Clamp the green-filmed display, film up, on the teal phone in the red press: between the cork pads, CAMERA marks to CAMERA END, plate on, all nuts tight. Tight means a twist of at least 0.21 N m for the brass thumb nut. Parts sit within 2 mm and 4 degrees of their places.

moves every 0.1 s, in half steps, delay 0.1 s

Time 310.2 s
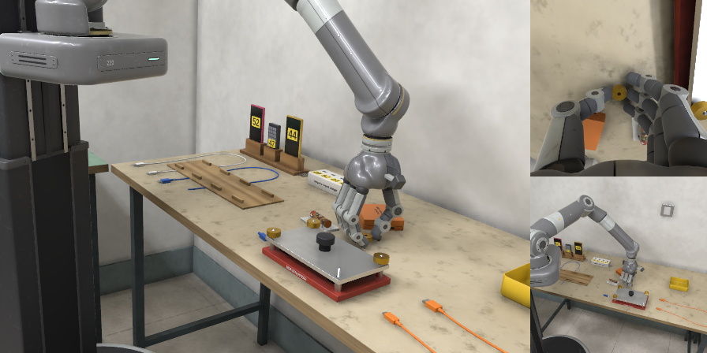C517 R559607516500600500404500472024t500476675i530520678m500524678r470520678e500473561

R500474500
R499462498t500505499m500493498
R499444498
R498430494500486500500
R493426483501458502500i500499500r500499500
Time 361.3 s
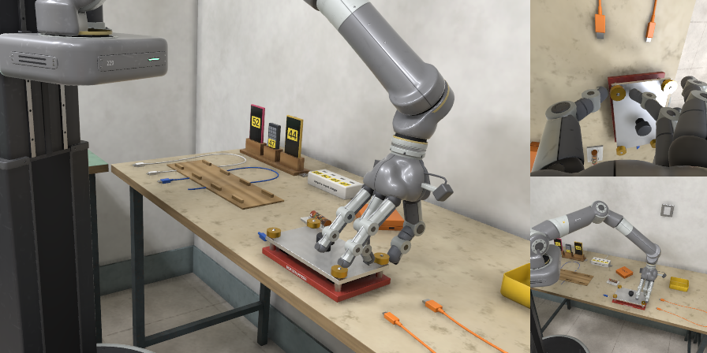C517 R557598470486599490414483451037t500469675i530610668m500529678r470614666e507475534

Ri500510492
R500494500i500506495r500504497
R500478500
R499460502
R490448515502496499500
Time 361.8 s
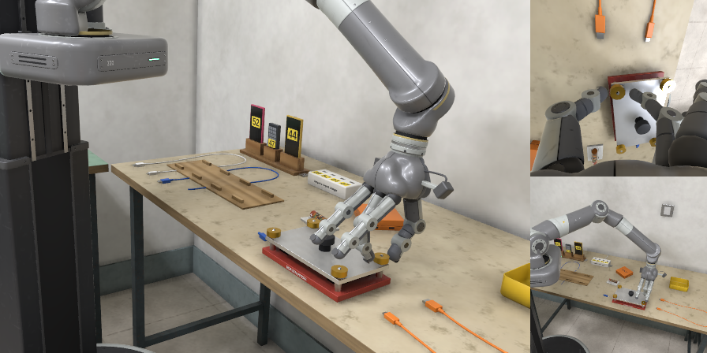C517 R557596470486599490414483451037t500469675i530624657m500529678r470624657e507474534

R477446531502492499500
R462458552502484501500
R450476569503480503500
R446490575503478503500
R444496577503478503500
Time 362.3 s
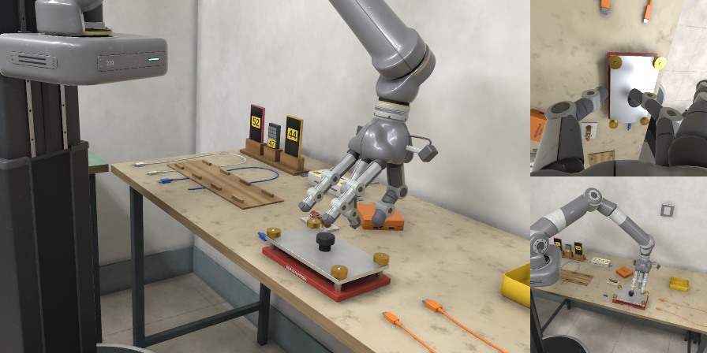C517 R549584481487599491420484442037t500469675i530624657m500529678r470624657e501458544

R444500575503478503500
R447506572503480503500
R452514569503480503500e475482544
R459518557501484504500e479492539
R471524539501490504500
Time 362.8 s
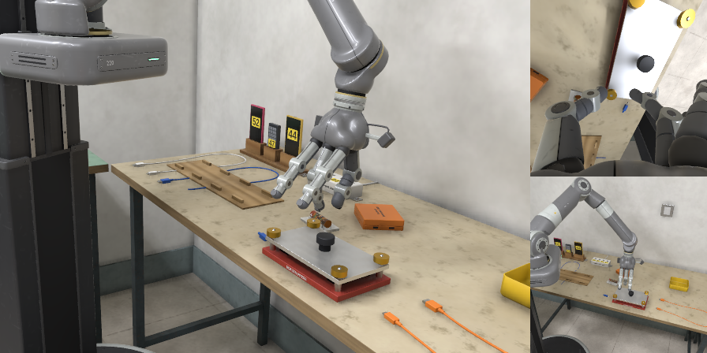C517 R535585502488599491434485426037t500469675i530624657m500529678r470624657e492448557

R483526521501494502500
R494516508
hold
hold
hold
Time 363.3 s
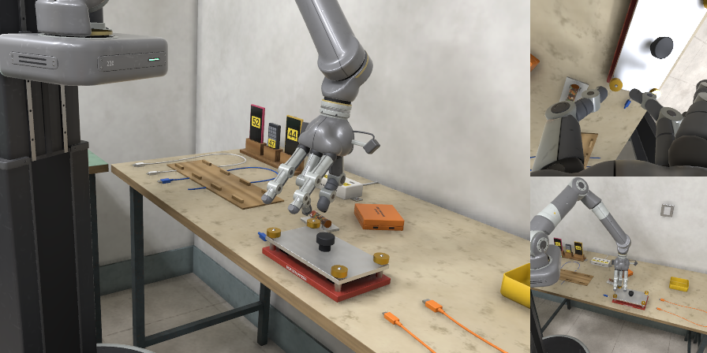C517 R531590508487599490439484423037t500469675i530624657m500529678r470624657e491449561

hold
hold
R500502500
hold
hold
R499500498500498500500
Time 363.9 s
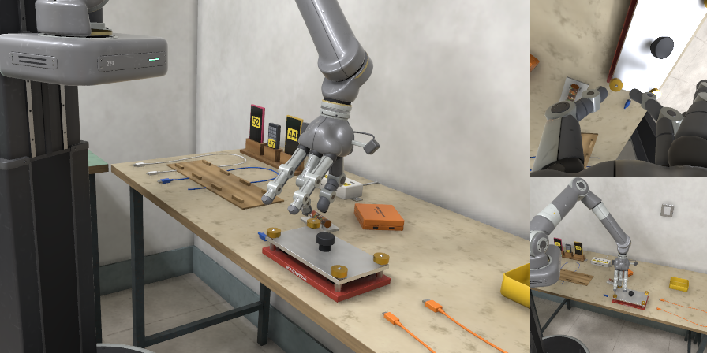C517 R531590508487599490439484423037t500469675i530624657m500529678r470624657e492449561

R499502498502492501500
R500506500502488501500
R502508499502484501500
R500512500502482501500
R500520500502486501500
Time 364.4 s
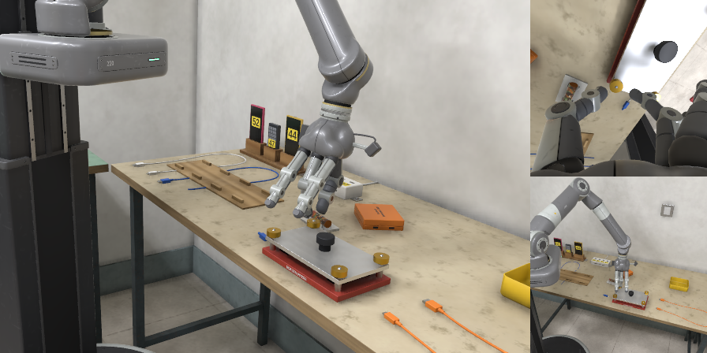C517 R531591508487599491446485417037t500469675i530624657m500529678r470624657e492449559

R499528498501492502500
R500526500
R500520500
R498512501
hold
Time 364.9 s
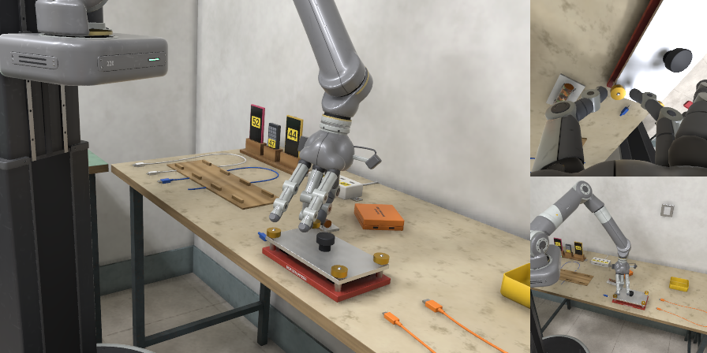C517 R531598508486599490452485414037t500469675i530624657m500529678r470624657e495453557

hold
hold
Rt500507500m500492500
Rt500511500m500489500
Rm500489500
Rt500501500m500496499
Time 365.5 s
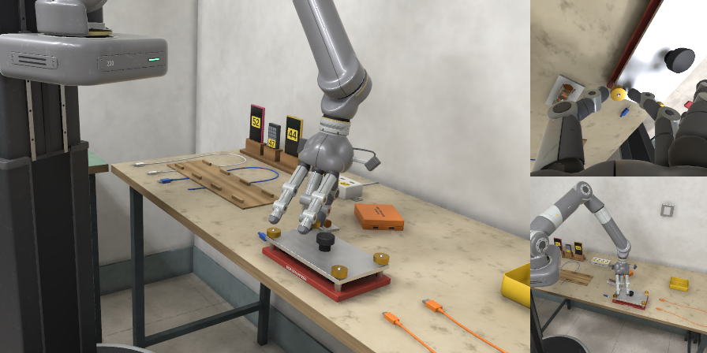C517 R531598508486599490452485414028t500473675i530624657m500524678r470624657e495453557

Rt500508497i500496504m500485494r500496504
R499502498t500518492i500493506m500471486r500493506
Rt500524489i500493506m500464481r500493506
Ri500492506r500492506
R500498500499506498500t500525490i500492506m500463482r500492506
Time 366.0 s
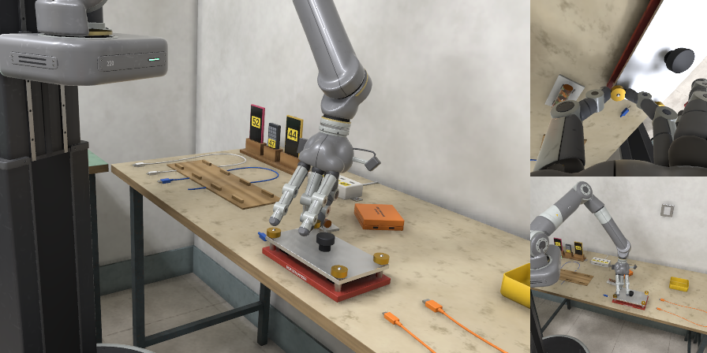C517 R531598508486599490452485414021t500476675i530619662m500520677r470619662e495453557

R500498500499516498500i500492506r500492506
R500498500498522499500i500492505r500492505
R500500500495524497500i500492505r500492505
R500500500497524497500
R499498498498524499500i500493504m500463481r500493504
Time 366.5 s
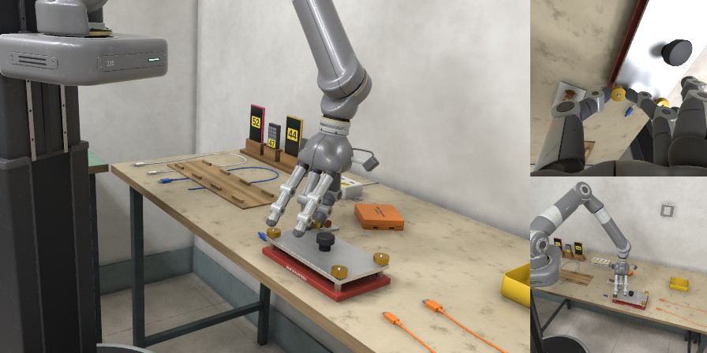C517 R531598508487599490440484422021t500476675i530607670m500520677r470607670e495454559

R499500498496524499500
R500500500495524497500
R500498500497526497500i500496502r500496502
R499500498497526497500
R499500498496524499500
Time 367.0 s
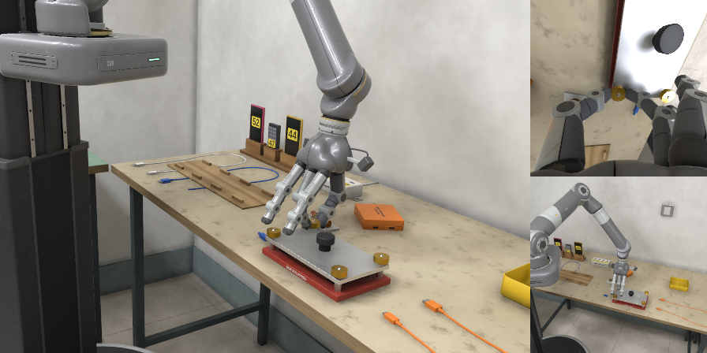C517 R531598508487599491424484437021t500477675i530600674m500521677r470600674e494456562

R500498500496524499500
R499498498498520499500i500498501r500498501
hold
hold
Rt500519493i500499500m500471487r500499500
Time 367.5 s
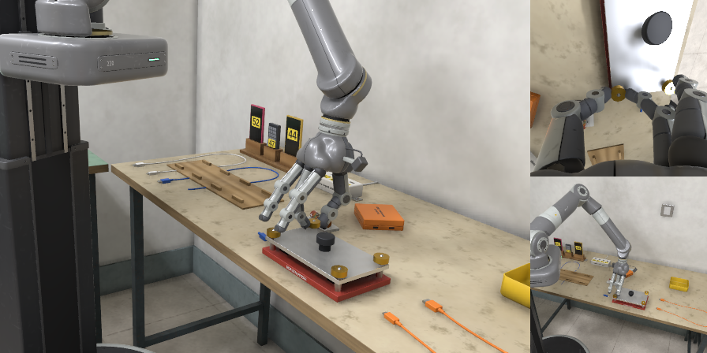C517 R531598508487599491414484451021t500476675i530597676m500520677r470597676e494458564

Rt500506498i500501500m500490497r500500499
Rt500499500m500501500r500501500
Rt500498500m500502500
Rt500497500m500503500r500501500
Rt500497500m500503500
Rt500494500i500511493m500506500r500513492
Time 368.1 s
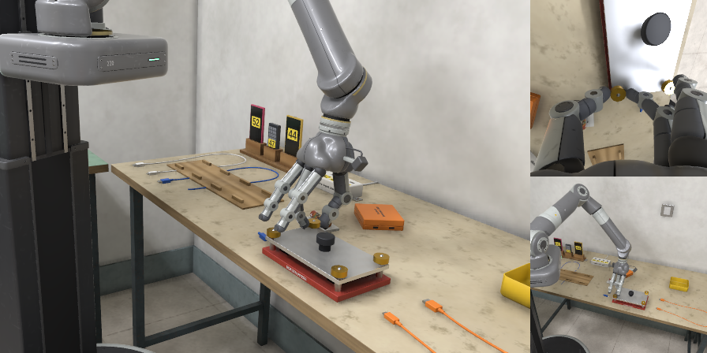C517 R531598508486599491414484452026t500473676i530598676m500523678r470598676e494458564

Rt500494500i500518489r500520487
Rt500497500r500520487
Ri500513491r500515489
Ri500507495r500509493
Ri500505496r500506495
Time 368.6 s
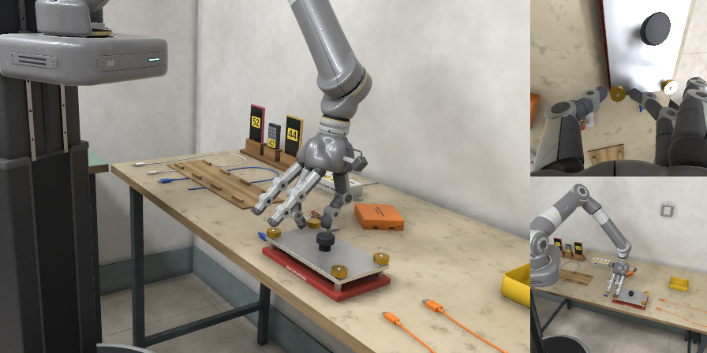C517 R530598508486599491414484452038t500468676i530616665m500529678r470618662e494458564

Ri500505496
R500500500500492500500i500505496r500502498
R500500500502486501500i500505496
R500500500502484501500
R500500500502484501500
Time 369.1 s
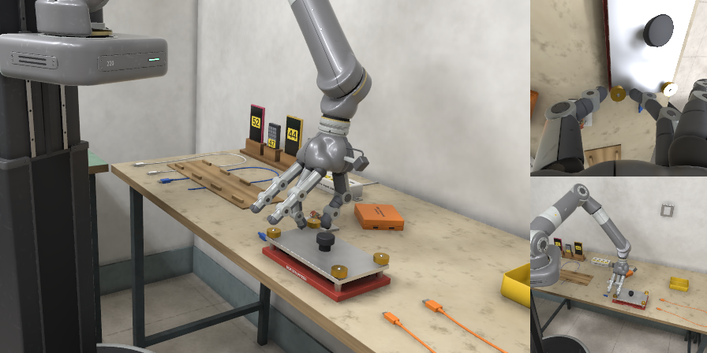C517 R531598508486599491417484447038t500468676i530623659m500529678r470624657e494457563

R500500500502484501500i500502498
R499500498502484501500
hold
hold
hold
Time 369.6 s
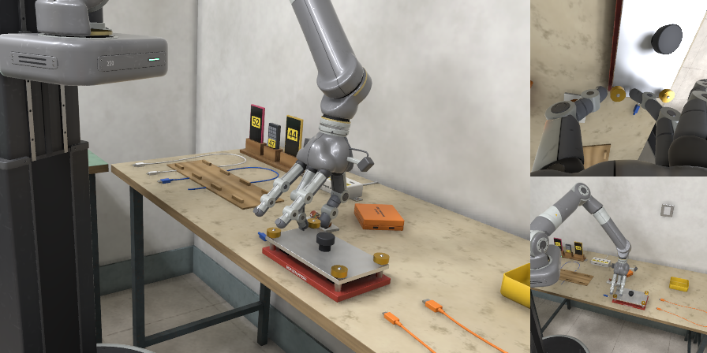C517 R531598507487599491425484436038t500468676i530623659m500529678r470624657e494456561

Rt500508500i500502498m500492500
Rt500512500m500488500
Rt500512500
Rt500503499i500502498m500496498
Rt500510495i500499500m500483492r500495504
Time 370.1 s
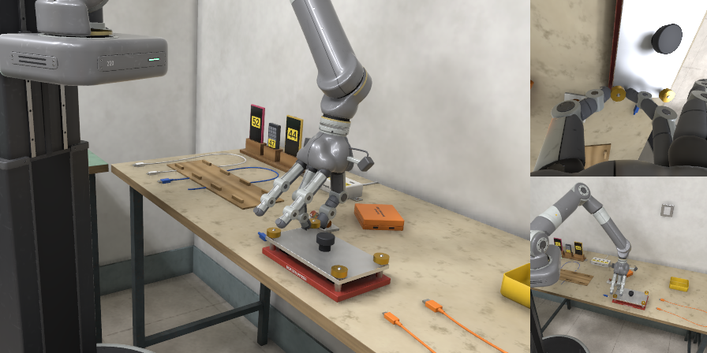C517 R531598508487599491425484436024t500475677i530622659m500522679r470624657e494456561

Rt500520491i500496503m500469484r500493506
Rt500525489i500493505m500463481r500493506
R500498500t500524490i500494505m500465482r500492506
R500498500498504501500t500525490i500496503m500464482r500492506
R500498500498512499500i500498501r500492506
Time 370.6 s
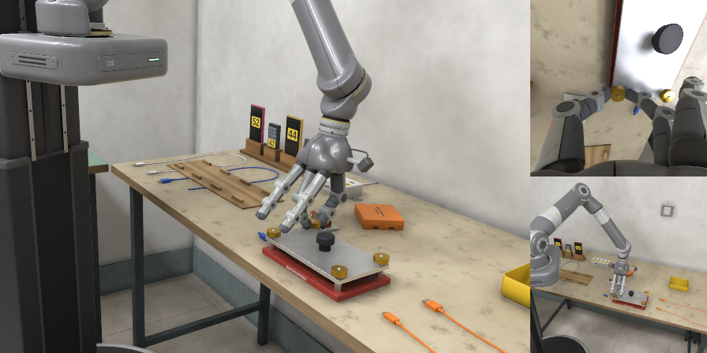C517 R531598508487599491424484437021t500476675i530611669m500520677r470616664e494456561

R500498500498518499500i500498501r500492505
R500498500498520499500i500498501r500492505
R500498500498520499500i500495503r500492505
R500498500496522499500i500494503m500463481r500492505
R498498501496522499500r500493504
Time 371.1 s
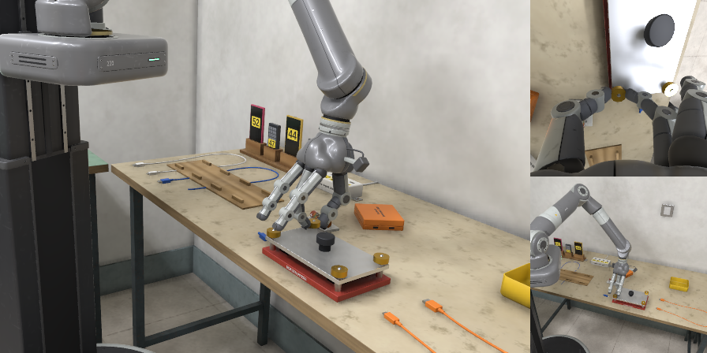C517 R531598508487599491415484450021t500477675i530606671m500521677r470604672e494457563

R498498501497522497500i500495502
R498498501498518499500i500495503
Ri500494503r500498501
hold
hold
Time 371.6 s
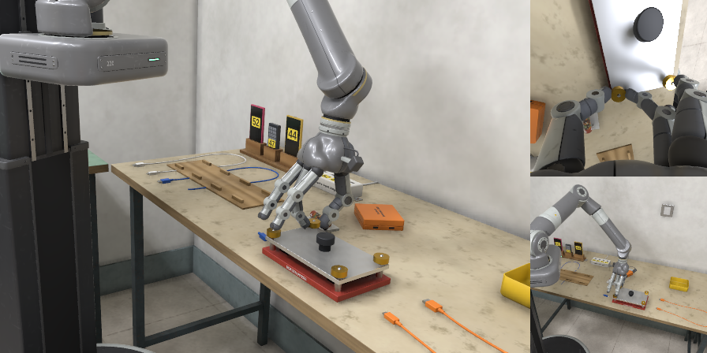C517 R531598508487599491409484462021t500477675i530598675m500521677r470598675e494459565

R498498501t500512495i500501500m500480492
Rt500501500i500502499m500499500r500501500
Rt500498500i500502499m500501500
Rt500498500m500502500
Rt500497500m500503500
Rt500495500i500508496m500506500r500507496
Rt500494500i500516490r500516490
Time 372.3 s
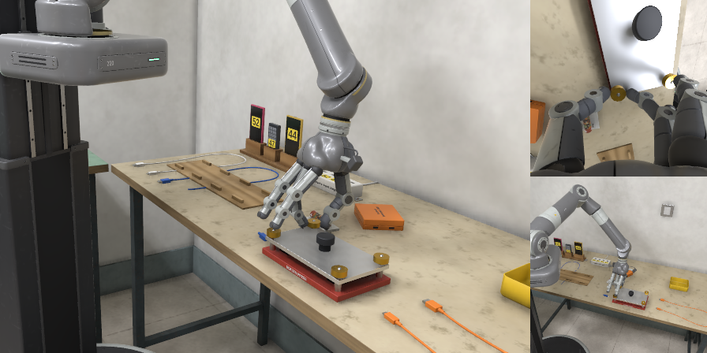C517 R531598508486599491409484462028t500473676i530599675m500524678r470599675e494459566

Rt500496500i500516490
Ri500515490r500512492
Ri500512490r500509493
Ri500509493r500508494
Ri500506495
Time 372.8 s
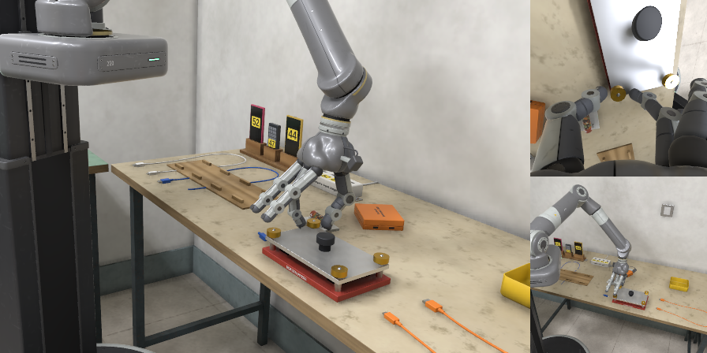C517 R531598508486599491409484463037t500468676i530620661m500529678r470617663e494459566

R500486500r500505496
R500466500r500505496
R498450499500488500500
R493444496500464500500
R487452491502442499500
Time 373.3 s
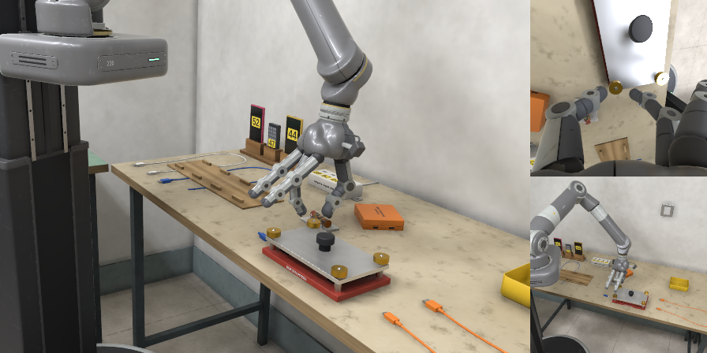C517 R530590508487599490412484456037t500468676i530625657m500529678r470624658e491454566

R483470490502424501500
R482486488501416502500
R482494488501412502500
R482496486501412502500
R480498487501414502500
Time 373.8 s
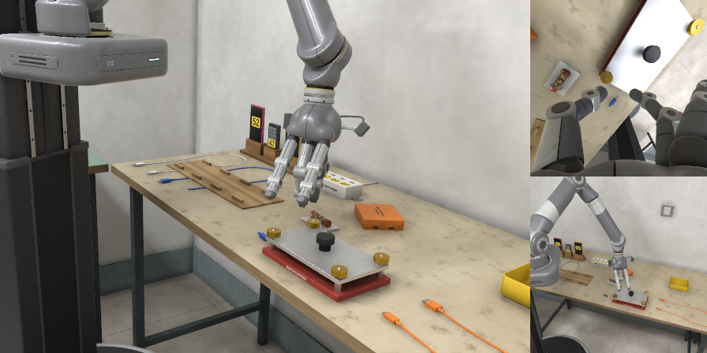C517 R526584504497599484468484407037t500468676i530625657m500529678r470625657e486437557

R480500489501414502500
R482500488501414502500
R482500486499414502500
R480498487499414502500
R480498487501414502500
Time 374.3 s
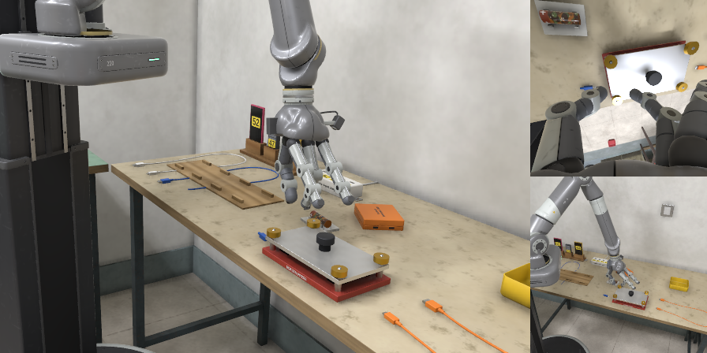C517 R521584501508599485549484414037t500468676i530625657m500529678r470625657e483426537

R482500486501414502500
R481500484501414502500
R482500486500414500500
R482500486500414500500
R481500484498414501500
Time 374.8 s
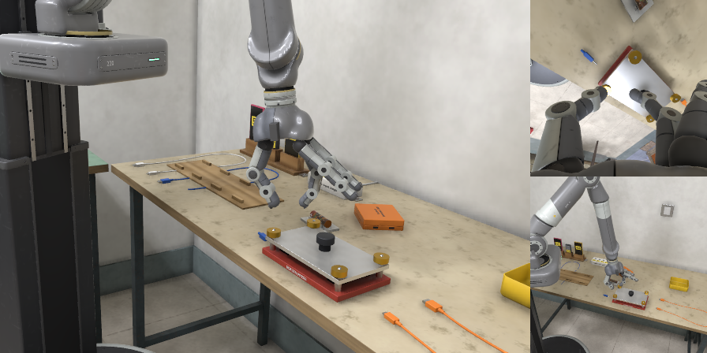C517 R516584498515599495597484480037t500468676i530625657m500529678r470625657e479421512

R483502484498414501500
R484506486500414500500
R484510486500418500500
R484514488500426500500
R487520491500442500500
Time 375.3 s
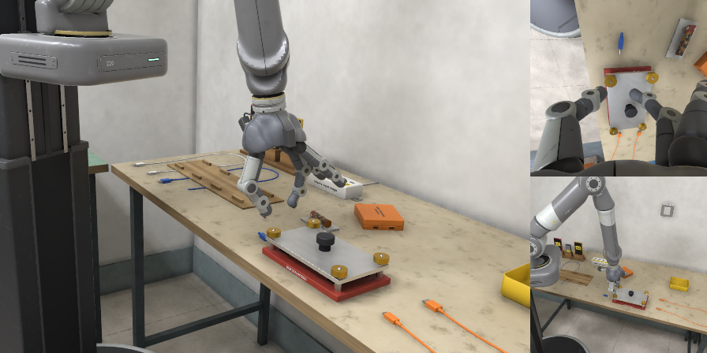C517 R511585494515599506580484558037t500468676i530625657m500529678r470625657e472422490

R492526494500460500500
R495522495500476500500
R498512499
R500502500
hold
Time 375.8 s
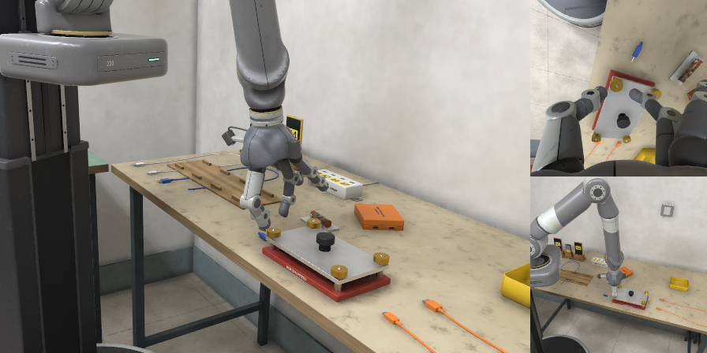C517 R509590493513599510561484578037t500468676i530625657m500529678r470625657e472427481

hold
R500506500499494498500
R500514500499490498500
R500526500498490499500
R502532499498492501500
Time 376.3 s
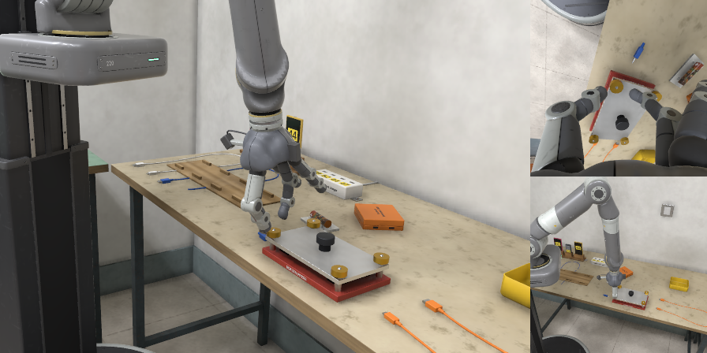C517 R510592493514599510557484580037t500468676i530625657m500529678r470625657e473429480

R501530502500496500500
R500520500
R500510500
R500502500
hold
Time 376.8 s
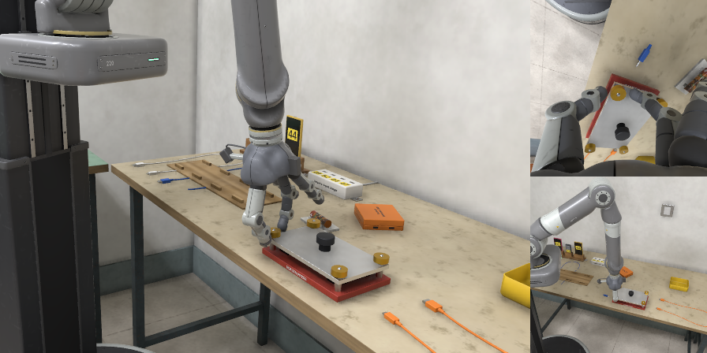C517 R510598493513599510555484582037t500468676i530625657m500529678r470625657e478434481

hold
Rt500504500m500496500
Rt500511500m500488500
Rt500511500
Rt500501500m500499500
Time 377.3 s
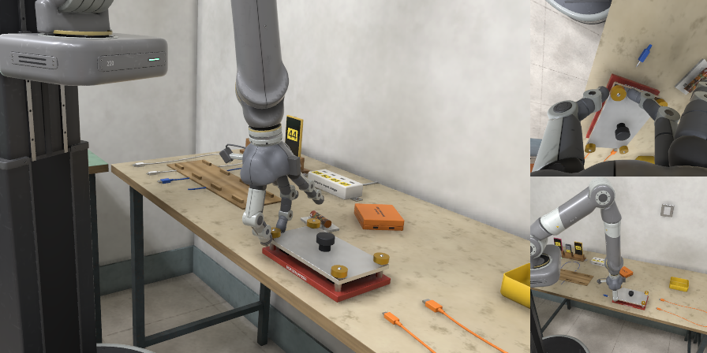C517 R510598493513599510555484582026t500473676i530625657m500523678r470625657e478434481

Rt500507498i500498501m500489496r500498502
Rt500516493i500495504m500474488r500494505
Rt500526489i500492506m500462480r500493506
Ri500492506r500492506
R500498500500502500500t500525489i500492506m500463481r500492506
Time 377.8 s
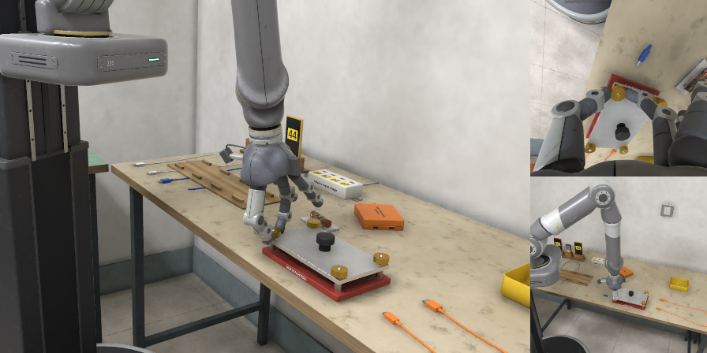C517 R510598493513599510555484582021t500476675i530619662m500520677r470619662e478434481

R500498500501510502500i500492505r500492506
R500498500502520501500i500492505r500492505
R500498500502524501500i500492505r500492505
R500498500502522501500i500492505r500492505
R500498500504522501500i500492505r500492505
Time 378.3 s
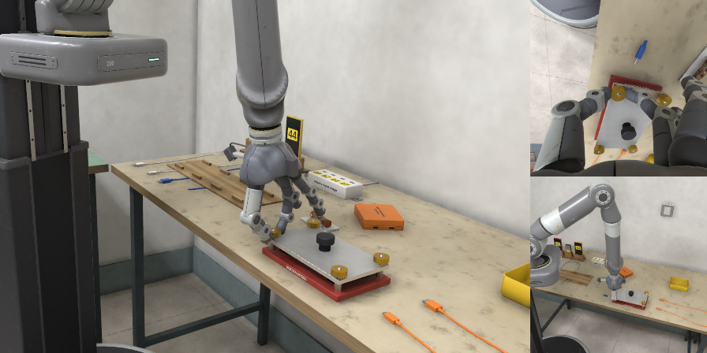C517 R510598493513599509567484573020t500477675i530607670m500520677r470607670e479434482

R500498500504524501500i500492504r500492504
R500498500503522503500i500492504
R500498500503522503500
R500498500504524501500i500496502r500496502
R500498500504524501500
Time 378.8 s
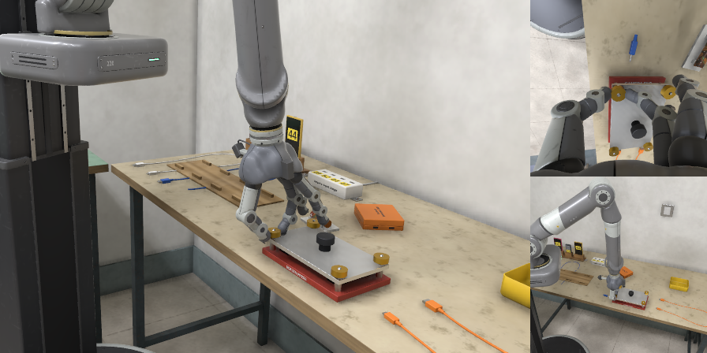C517 R510598493513599509581484556020t500477675i530596675m500520677r470598675e478434482

R500498500502522501500
R500498500502520501500
R500498500502514501500
hold
hold
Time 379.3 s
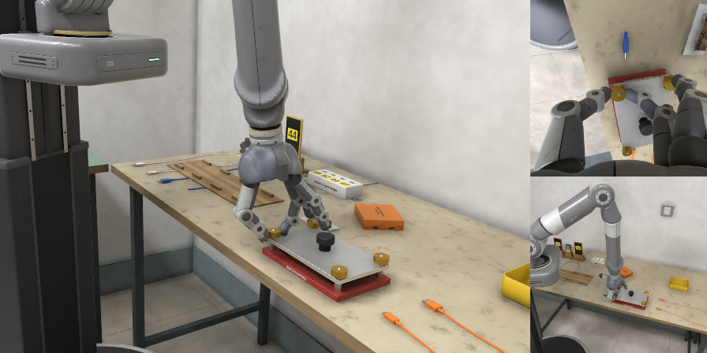C517 R510598493513599509590484541020t500477675i530595676m500520677r470595677e478434482

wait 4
R500496500t500513495m500480492
Rt500501500m500499500
Rt500498500m500501500
Rt500497500m500502500
Rt500497499m500503499
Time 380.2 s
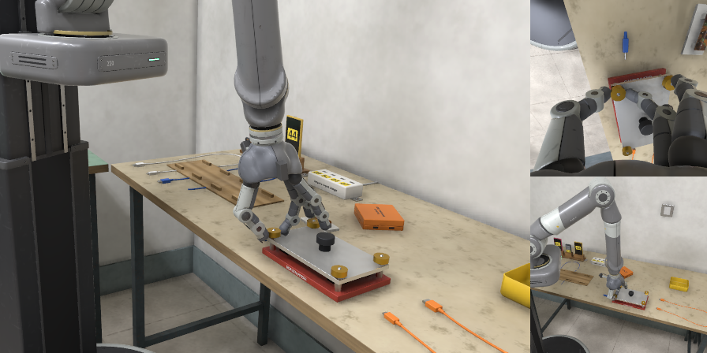C517 R510598493513599509590484541024t500475676i530595676m500522678r470595677e478433482

Rt500495500i500508496m500506500r500509496
Rt500495500i500516491m500506500r500517491
Rt500497501i500517491r500518489
Ri500516490r500514491
Ri500514490r500512491
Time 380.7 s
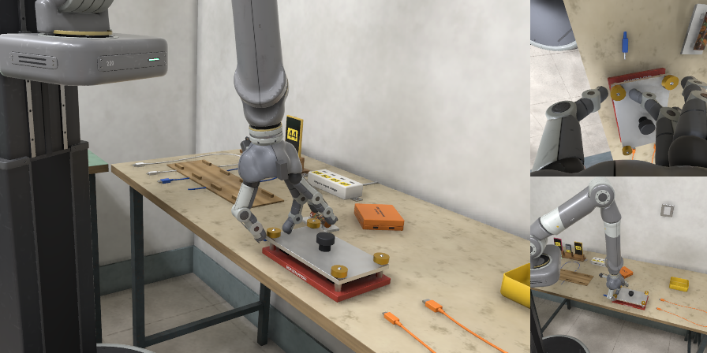C517 R510598493513599510590484541036t500469676i530611668m500529678r470611668e478433482

Rt500499500i500511491r500511491
Ri500508493
R500500500499488498500
R500500500497468497500
R500500500495456495500i500501499r500505496
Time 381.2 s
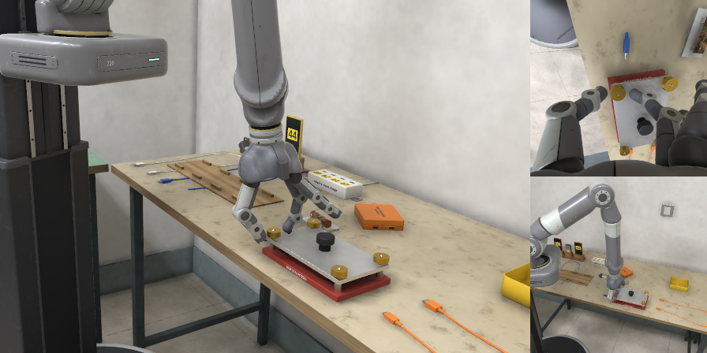C517 R510598493513599510587483547037t500468676i530624657m500529678r470619662e478433481

R500500500493454496500
R498500501493452496500i500501500r500505496
R500500500493452496500
R500500500495464495500
R500500500498484499500r500501499
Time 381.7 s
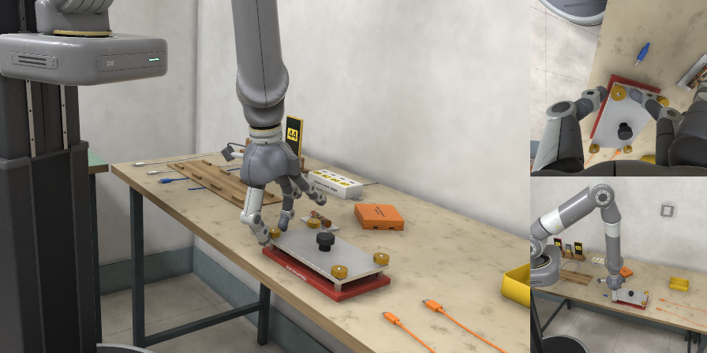C517 R510598493513599509557485581038t500468676i530625656m500529678r470624658e478433481

Rr500502498
R500500500500500500500
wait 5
R500502500
hold
R500500500
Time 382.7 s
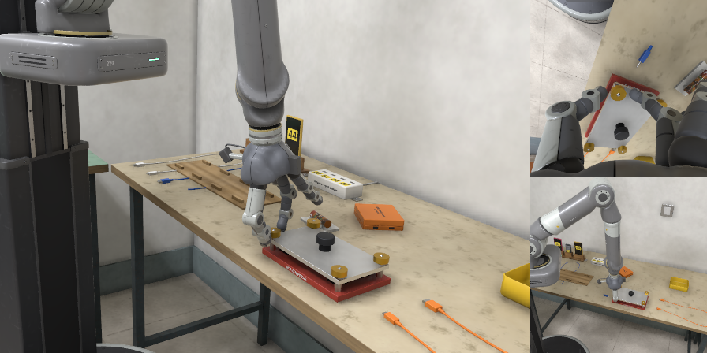C517 R510598493513599509553485583038t500468676i530625657m500529678r470623659e478434482

hold
Rt500504500m500497500r500502498
Rt500512500m500489500
hold
Rt500502499m500497499
Rt500509496i500497502m500486494r500500499
